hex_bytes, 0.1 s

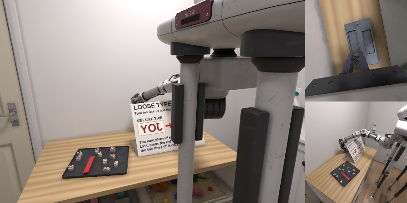R -34 511 1278, 35 93 12, 32 0 -95, 18. Base. Camera 1358, -1 25 97, 100 3 0

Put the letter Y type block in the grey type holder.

800800800800800800BAD800800800
